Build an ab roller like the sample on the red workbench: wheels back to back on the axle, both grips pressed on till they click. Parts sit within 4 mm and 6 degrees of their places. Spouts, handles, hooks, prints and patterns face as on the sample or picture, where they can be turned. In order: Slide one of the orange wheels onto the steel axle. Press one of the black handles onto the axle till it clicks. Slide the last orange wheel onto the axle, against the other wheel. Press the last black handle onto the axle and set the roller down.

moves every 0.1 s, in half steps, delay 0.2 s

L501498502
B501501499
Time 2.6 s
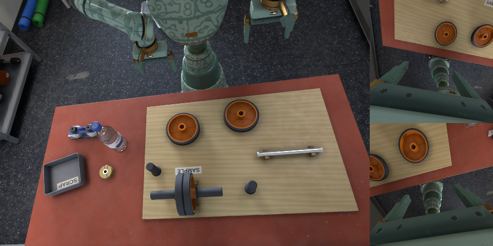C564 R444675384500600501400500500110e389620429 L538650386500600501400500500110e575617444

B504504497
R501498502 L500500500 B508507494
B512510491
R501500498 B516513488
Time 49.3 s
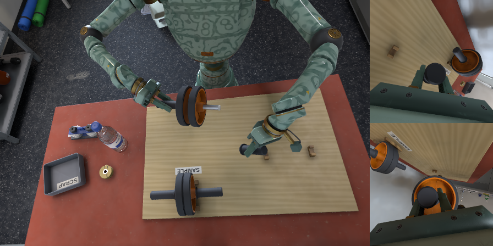C564 R455691354580540456525544586030e368670435 L522700309455584471427447458030e587661385

R510506497 L498476561529480539500
R507506496502502499500 L495476560526482538500
R508506498502502499500 L490478555524484537500
R506502498502500499500 L485484546519486530500
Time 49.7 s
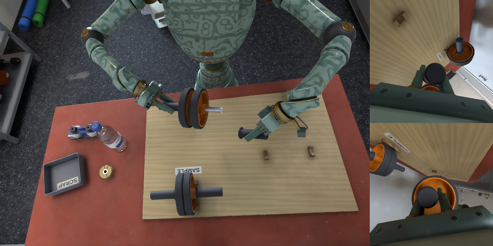C564 R457693352581540457526542587030e370671433 L522695322435573479451439437030e599663393

R504502499 L479488536515490521500e521500521
R502500499501500498500 L478494523508496512500
L481496512504498505500
L489500505
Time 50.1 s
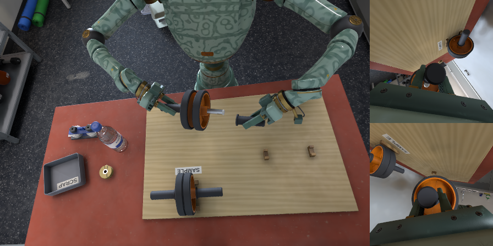C564 R459694351580542457526541588030e371671432 L519691332423561481472441424030e606664399

hold
hold
hold
hold
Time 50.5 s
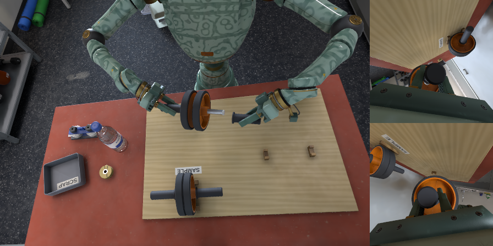C564 R459694351580541457526540588030e371672432 L516691334422559482474442423030e606664399

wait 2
L495494506
L489490512
L482486516500502500500
L476486518
L473490514
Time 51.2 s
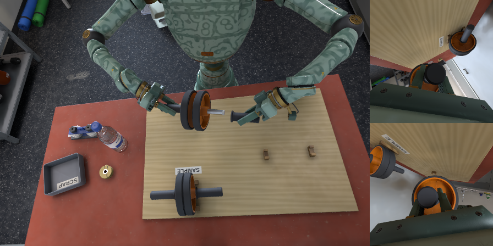C564 R459694351580541457526540588030e371672432 L515690335422559482474442423030e606664399

L470496511
L462502512
L455506512
L446506514
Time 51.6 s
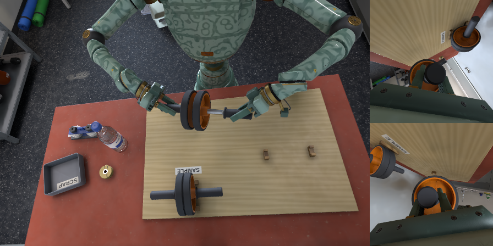C564 R459694351580541457526540588030e371672432 L509688338421559483473442423030e605663397

L442506516
R502496501 L441506514
R506496500 L446506514
R513496500 L455504512
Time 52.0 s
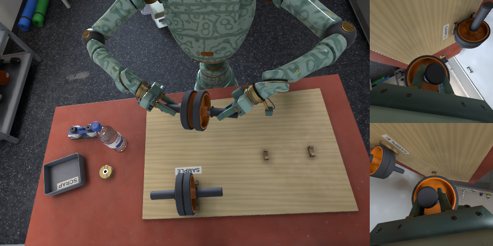C564 R459694351580542457526540588030e371672432 L496690341421559483473442423030e599664393

R516496499 L466504511
R521494500 L472504511
R529494499 L472504511
L472506511
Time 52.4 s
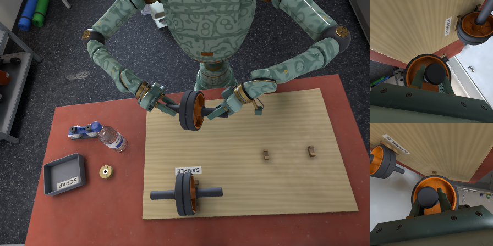C564 R459694351580541457526540588030e371672432 L490691342421559482473442423030e595665390

hold
hold
R523496499 L480504508
R515496502 L488504508
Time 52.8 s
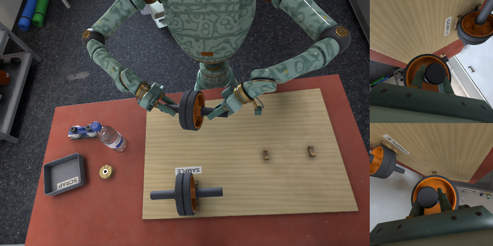C564 R458694351580542457526540588030e371671432 L490691342421559482473441424030e595665390

R507498502 L495504504
R501500502 L502502501
R499500502 L504500501
R499498502
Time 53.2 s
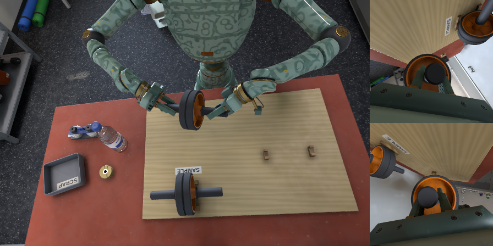C564 R458694351580542457526540588030e371671432 L490691343421559482473442423030e595665390

hold
hold
R498498501500500500532
hold
R499500502
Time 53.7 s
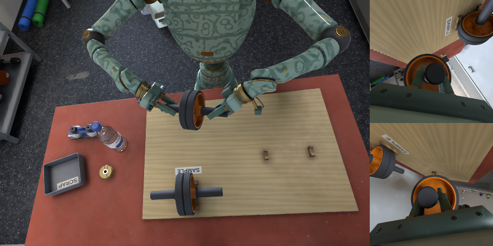C564 R458694351580542457526540588033e371672432 L490691343421559483473442423030e595665390

hold
R495500504
R485502507
R469502509 L501498502
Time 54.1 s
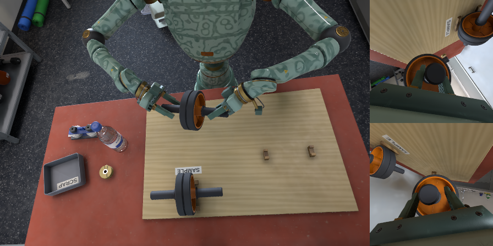C564 R458694351580541457526540588062e371672432 L490691343422560482473442424030e595665390

R450502513 L501500502501500504500
R432498517 L503508503506498505500
R420492520 L508520506512496505500
R418486521 L515534508518494505500
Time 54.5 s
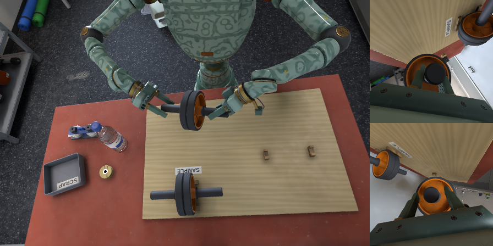C564 R450695354580541457526540588062e368672437 L490692343421559483473442423030e595665390

R424482519 L519550509527492506500
R443482513 L522560510530492508500
R465486509 L522566510530492508500
R483494505 L517564509523494506500
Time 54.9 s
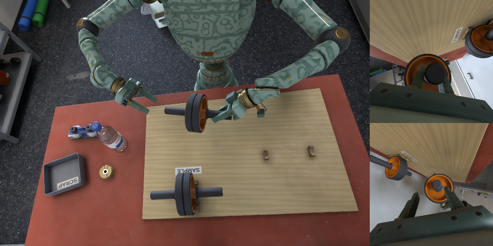C564 R433692358580541457527540588062e362670447 L494701344420559489479455413030e597669392

L512556505516496504500
R498498501 L505544503509498503500
L503530503
L501516502
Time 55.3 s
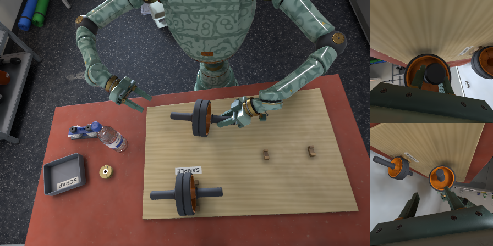C564 R429690359580541457526540588062e361669450 L497715345419558494484468407030e597675395

L501506502
L501504502
hold
hold
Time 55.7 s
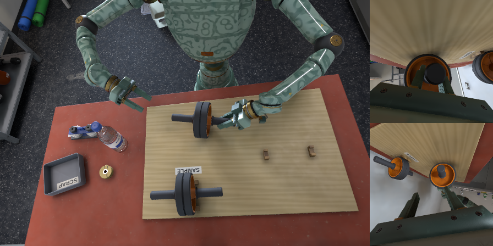C564 R429690359580541457526540588062e361669450 L497718346418557495484469406030e597678395

L500498500500500500500
hold
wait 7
L501500502500500500538
hold
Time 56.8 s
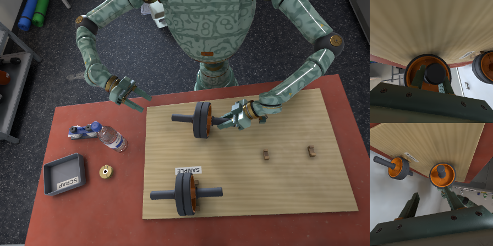C564 R429690358580541457526540588062e361669450 L497718345418557495484469406030e597678395

hold
L500498500
L502496499
L508492500
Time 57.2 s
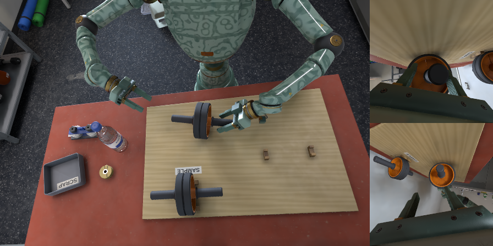C564 R429690359580541457526540588062e361669450 L497718345418557495484469406068e597678395

L519484500
L529470498
L538454495
L544438495
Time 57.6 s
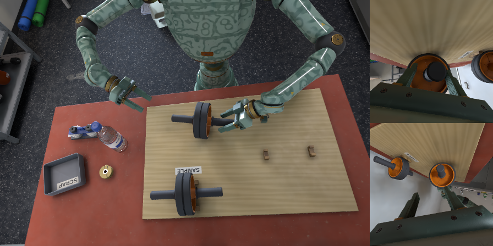C564 R429690358580541457526540588062e361669450 L499716345418557495484469406068e598677396

L546428494
L544422495
L534432496
L522452497
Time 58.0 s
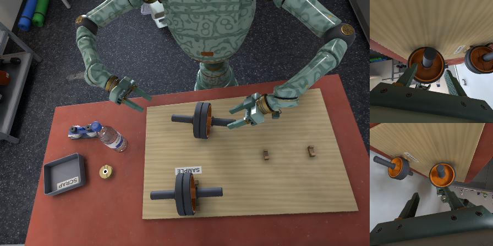C564 R429690359580541457526540588062e361669450 L508704344418557494485469406068e604671399

L514472498
L506488500
hold
hold
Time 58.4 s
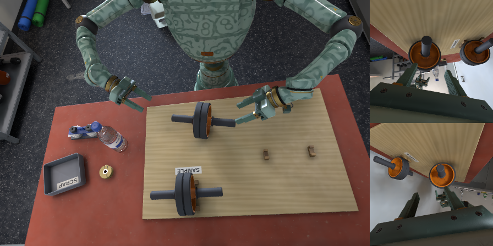C564 R429690359580541457526540588062e361669450 L514693343418557495484469406068e607666400

hold
hold
hold
hold
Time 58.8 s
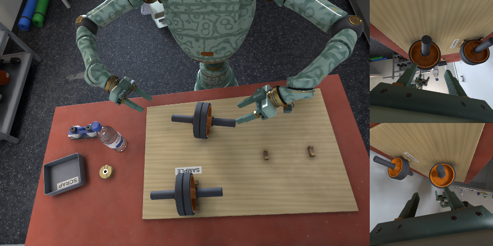C564 R429690359580541457526540588062e361669450 L514692343418557495484469406068e607666400

hold
hold
hold
hold
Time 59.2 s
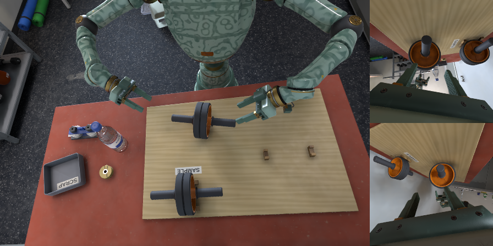C564 R429690359580541457526540588062e361669450 L514693343418557495484469406068e607666400

done
